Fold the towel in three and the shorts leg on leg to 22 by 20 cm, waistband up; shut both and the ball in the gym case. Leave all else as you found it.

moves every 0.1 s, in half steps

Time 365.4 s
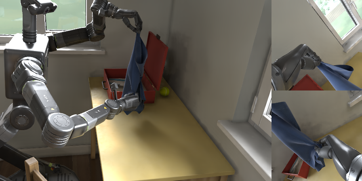C525 R504649564491519598600500509000t521563616i521585629m504543624r487569622l473571610e442632450 L509570580557582499418557508000t515458624i524452625m505452626r487453622l472451609e447590646

hold
hold
hold
hold
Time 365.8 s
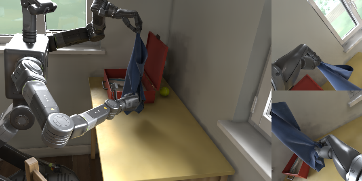C525 R504649564491519598600500509000t521563616i521585629m504543624r487569622l473571610e442632450 L509570580557582499418557508000t515458624i524452625m505452626r487453622l472451609e447590646

hold
hold
hold
hold
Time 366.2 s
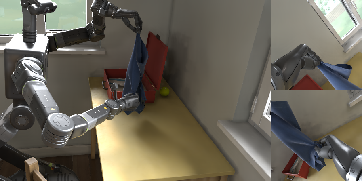C525 R504649564491519598600500509000t521563616i521585629m504543624r487569622l473571610e442632450 L509570580557582499418557508000t515458624i524452625m505452626r487453622l472451609e447590646

hold
hold
hold
hold
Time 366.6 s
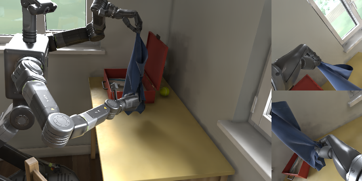C525 R504649564491519598600500509000t521563616i521585629m504543624r487569622l473571610e442632450 L509570580557582499418557508000t515458624i524452625m505452626r487453622l472451609e447590646

hold
hold
hold
hold
